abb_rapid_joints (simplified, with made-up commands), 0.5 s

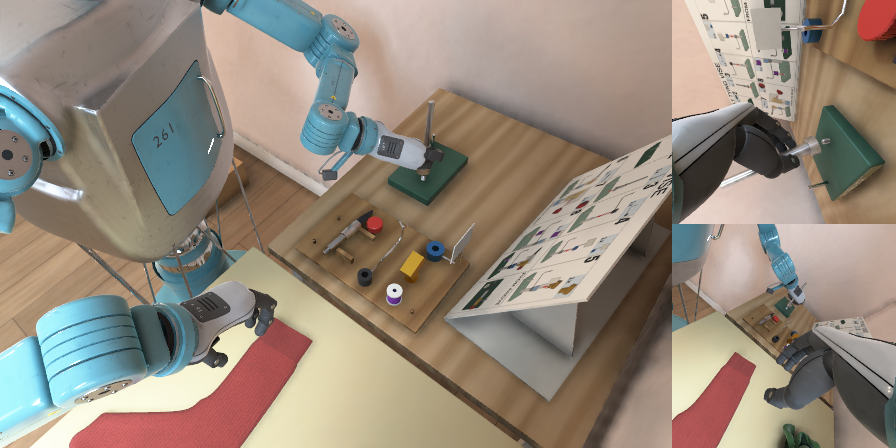R joints 24 68 1 124 100 -83 -31, 387 -299 977, 0 0 -100, 38 93 0, 41, tips 15 19 124, 24 74 126, 6 75 125. L joints 55 26 -75 112 -16 -107 29, 524 182 870, 30 74 -61, -95 29 -12, 11, tips 16 -32 124, 24 -56 126, 6 -59 125. Torso joints 261. Base. Camera 607 -470 1507, -24 56 -79, 95 31 -7
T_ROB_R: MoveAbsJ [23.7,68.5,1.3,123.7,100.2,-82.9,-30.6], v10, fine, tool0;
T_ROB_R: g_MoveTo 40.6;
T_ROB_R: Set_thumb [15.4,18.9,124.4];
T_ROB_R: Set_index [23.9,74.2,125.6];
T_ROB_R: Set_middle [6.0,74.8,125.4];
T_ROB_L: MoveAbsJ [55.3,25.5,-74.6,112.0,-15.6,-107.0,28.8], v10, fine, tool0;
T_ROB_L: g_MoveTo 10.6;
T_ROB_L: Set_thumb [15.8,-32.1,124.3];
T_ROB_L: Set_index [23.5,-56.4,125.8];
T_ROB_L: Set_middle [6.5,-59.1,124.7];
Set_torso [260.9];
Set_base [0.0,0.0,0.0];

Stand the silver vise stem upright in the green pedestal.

T_ROB_R: MoveAbsJ [23.6,68.5,1.4,123.7,100.2,-82.9,-30.6], v10, fine, tool0;
T_ROB_R: g_MoveTo 40.7;
T_ROB_R: Set_thumb [15.3,19.2,124.4];
T_ROB_R: Set_index [23.9,74.4,125.6];
T_ROB_R: Set_middle [6.0,74.3,125.4];
T_ROB_L: MoveAbsJ [57.3,21.6,-81.9,106.0,-22.6,-109.3,23.6], v60, fine, tool0;
T_ROB_L: g_MoveTo 0.0;
T_ROB_L: Set_thumb [19.3,-56.1,115.3];
T_ROB_L: Set_index [20.5,-41.4,119.8];
T_ROB_L: Set_middle [5.5,-50.1,121.7];
Set_base [0.1,0.0,0.0];
